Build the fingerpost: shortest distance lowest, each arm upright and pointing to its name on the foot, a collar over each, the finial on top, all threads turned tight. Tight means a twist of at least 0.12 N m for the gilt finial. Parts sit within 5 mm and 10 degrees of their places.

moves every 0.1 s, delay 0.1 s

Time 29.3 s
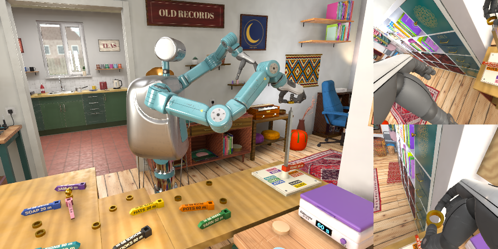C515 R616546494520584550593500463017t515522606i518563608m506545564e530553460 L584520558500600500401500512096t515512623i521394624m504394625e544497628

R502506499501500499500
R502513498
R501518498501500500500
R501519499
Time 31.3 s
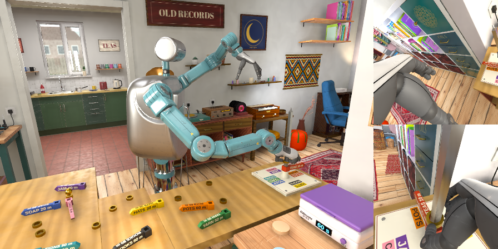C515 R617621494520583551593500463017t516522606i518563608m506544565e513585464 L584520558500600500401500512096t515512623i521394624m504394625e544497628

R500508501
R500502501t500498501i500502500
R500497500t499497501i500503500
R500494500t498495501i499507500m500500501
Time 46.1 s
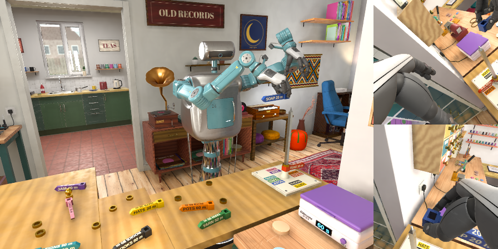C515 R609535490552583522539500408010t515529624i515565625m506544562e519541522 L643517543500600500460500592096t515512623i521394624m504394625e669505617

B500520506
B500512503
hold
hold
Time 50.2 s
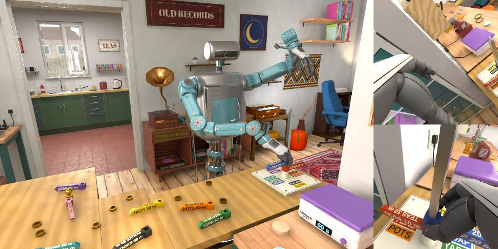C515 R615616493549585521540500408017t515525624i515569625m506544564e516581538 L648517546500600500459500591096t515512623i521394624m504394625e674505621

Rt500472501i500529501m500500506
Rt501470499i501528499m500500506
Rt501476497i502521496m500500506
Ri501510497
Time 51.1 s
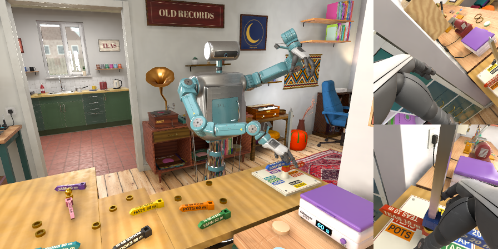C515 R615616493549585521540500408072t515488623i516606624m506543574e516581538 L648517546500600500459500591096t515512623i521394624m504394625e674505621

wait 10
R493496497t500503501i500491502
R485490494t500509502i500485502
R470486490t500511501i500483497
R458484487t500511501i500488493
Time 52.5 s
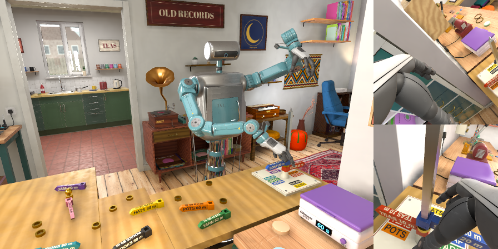C515 R609612490549585521540500408057t516495625i516591625m506543574e510581536 L649517546500600500459500591096t515512623i521394624m504394625e674505621

R446491486500501500500t500509498i500489485e453497496
R440499487500502500500t499509493i500490485e448498500
R436506488501503500500t500511486i500496492
R436510488501504500500t500512484i500497496
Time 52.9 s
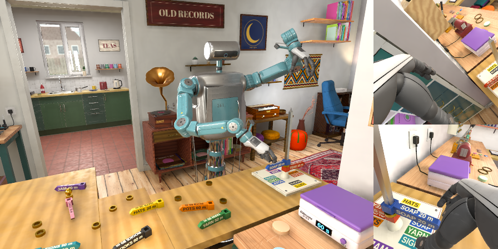C515 R584611484549585520537500407038t516508619i516578609m506543574e489581535 L648517546500600500459500591096t515512623i521394624m504394625e674505621

R437512489500505500500t500507493i500500499
R437514490500506500500t500503502i501494497m500500499
R437514491500510500500t500502497i500499499m500501500
R437513491500514500500t500503497i500498499
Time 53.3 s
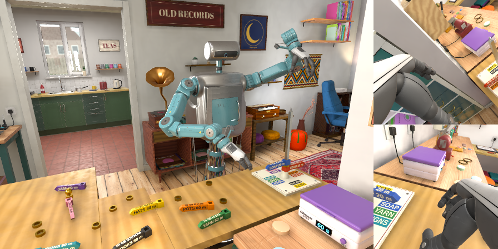C515 R557617478551585514527500404029t516515612i516575607m506543574e469580541 L648517546500600500459500591096t515512623i521394624m504394625e674505621

R437512492501519499500t500499496i500502501m500500501
R436512492501523499500t499498500i500500501e466494524
R436512492500522500500t500500498i500502500e470492522
R437512491500518500500i500501500e473490520
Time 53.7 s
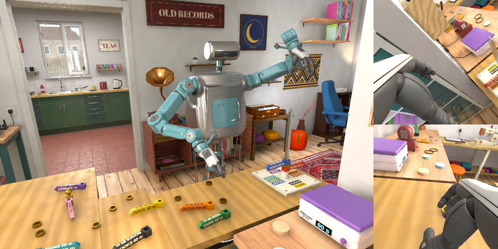C515 R530621472554584499497500400030t515515609i516576608m506544575e454577550 L648517546500600500459500591096t515512623i521394624m504394625e674505621

R437512489500514500500e477488516
R437512488500511500500e479484512
R438511488500508501500
R438511488500506501500
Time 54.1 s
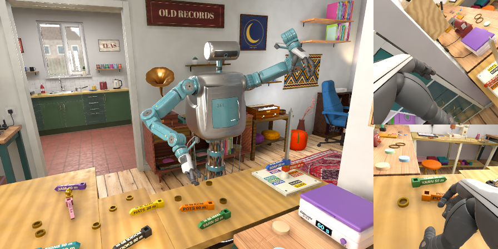C515 R503626466553584489480500402028t516517607i516577608m506543575e444571555 L648517546500600500459500591096t515512623i521394624m504394625e674505621

R442510488500504500500
R449509489500503500500
R462507492500503500500
R476505496
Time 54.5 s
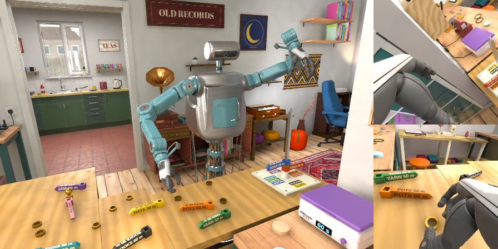C515 R482630460553584487475500403028t516517607i516577608m506543575e441565555 L648517546500600500459500591096t515512623i521394624m504394625e674505621

R489502498500501500500
hold
hold
hold
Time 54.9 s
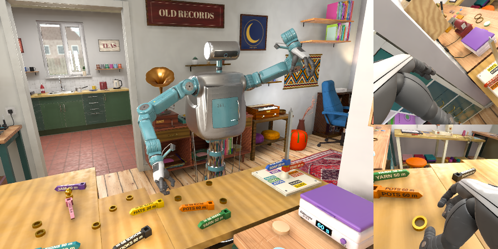C515 R479631460553584486474500403028t516517607i516577608m506543575e441564555 L648517546500600500459500591096t515512623i521394624m504394625e674505621

R504503499t500501500i500499500
R509507497t500504499i500496499m500500498
R514513496t500501500i500498500m500500499
R516518495499500501500m499500500
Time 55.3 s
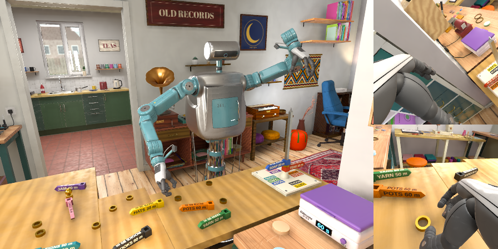C515 R483634459553584486474501403025t516519606i516574607m506544573e444568554 L648517546500600500459500591096t515512623i521394624m504394625e674505621

R513518496i500501500m500500501
R508516497t501502500i501497500
R504512499t501505500i501495500
R502507499
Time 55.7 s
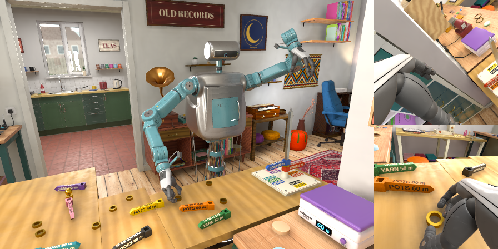C515 R487640458552584486474499403023t516520606i517572607m506543574e449573553 L648517546500600500459500591096t515512623i521394624m504394625e674505621

R501503499i500495500
Ri500495500
Ri500495500
Rt500503500i500495500
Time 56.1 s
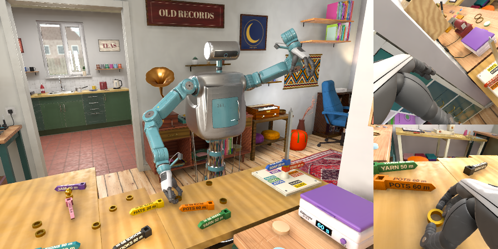C515 R487641457552584485474499403017t517523606i517567608m506543574e449574552 L648517546500600500459500591096t515512623i521394624m504394625e674505621

Rt499500500i500499500
Rt499502499i500498499m500500499
R500500500t500505498i501496497m500500497
R500493500t500504499i501496498
R500484500m500500497
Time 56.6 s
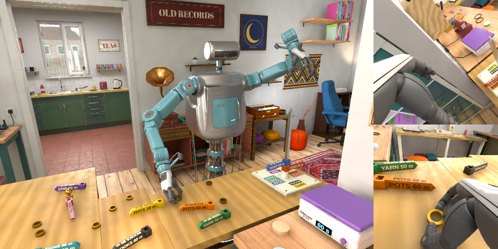C515 R487641458552584486474500403015t517525606i517566607m506544572e449573553 L648517546500600500459500591096t515512623i521394624m504394625e674505621

R502471501m500500497
R507461502t500502499m500500497
R519455504500498500500m500500497
R531453507500496500500t500502499m500500497
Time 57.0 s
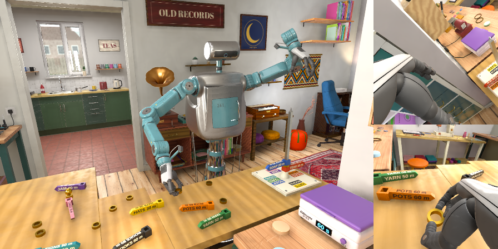C515 R489627458552584485474499403015t518525607i518566607m506544569e443567554 L648517546500600500459500591096t515512623i521394624m504394625e674505621

R539454509501494499500m500500497e494483496
R542455510501494499500t499503498i500495498m500500497
R544457511500494500500i501494498
R545458511500494500500t499504498i501493498m500501498
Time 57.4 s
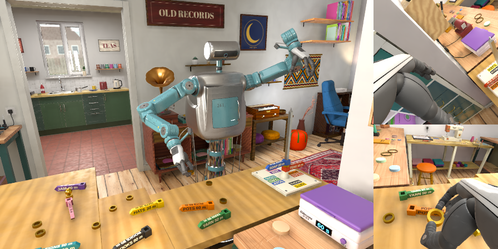C515 R506608463553584490482500402015t518526607i517566608m506544565e443562551 L648517546500600500459500591096t515512623i521394624m504394625e674505621

R546459511500493500500t499505498m500501498
R546460511500493499500t500506498i501491497
R546461511500493499500
R547461511501493500500
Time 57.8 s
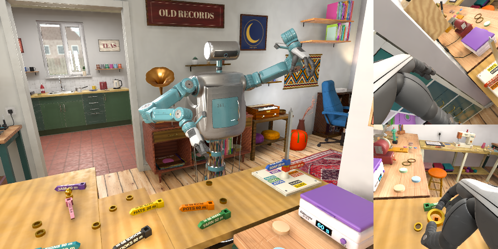C515 R525590469554584495491499400015t517526607i517566608m506545563e449564545 L648517546500600500459500591096t515512623i521394624m504394625e674505621

R548461511501493500500t500506497
R548461511500492499500
R548462511500491499500
R549463511500490500500
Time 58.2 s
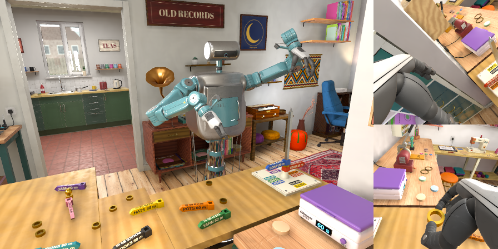C515 R545574475555584501502500400015t517526607i517566608m506545563e464564534 L648517546500600500459500591096t515512623i521394624m504394625e674505621

R550465510500489500500
R551467511500488500500
R553470511500486499500t500505498i501493497e542483479
R555473510500484499500t500502498i501495498
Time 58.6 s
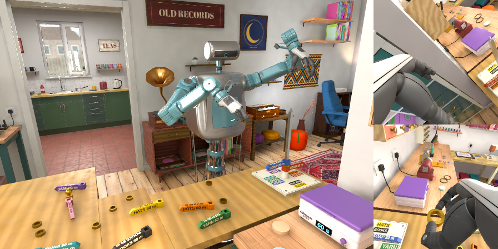C515 R566559481553584510519500402015t517526607i517566608m506545563e482559525 L648517546500600500459500591096t515512623i521394624m504394625e674505621

R557478510500485500500t500503498i501494497
R559482511500488500500
R560486511500493499500t499505498i501493497
R559489510499496499500i501492497
